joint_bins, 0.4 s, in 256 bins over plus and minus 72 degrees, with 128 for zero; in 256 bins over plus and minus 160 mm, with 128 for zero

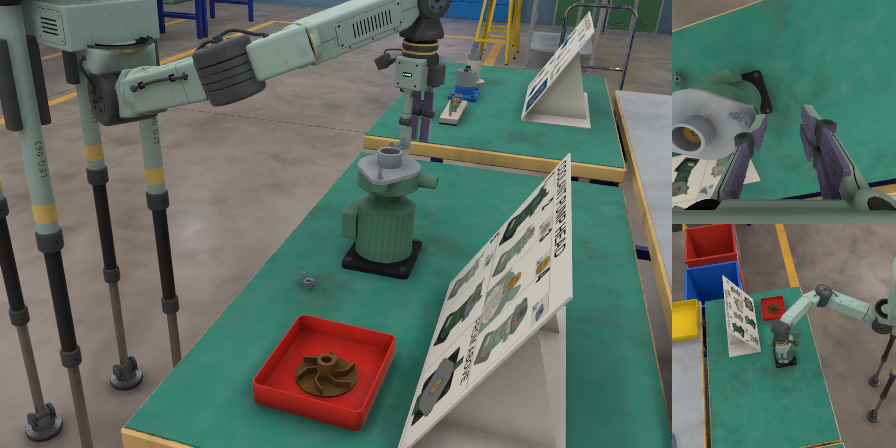R joints 12 107 -78 77 -76 105 -116, 725 274 204, -1 0 -100, -9 100 0, 43. Torso joints 581. Base. Camera 1318 -735 585, -54 71 -44, 79 62 3

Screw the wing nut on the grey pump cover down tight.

134 127 129 128 126 129 110 91 128 128 128 128
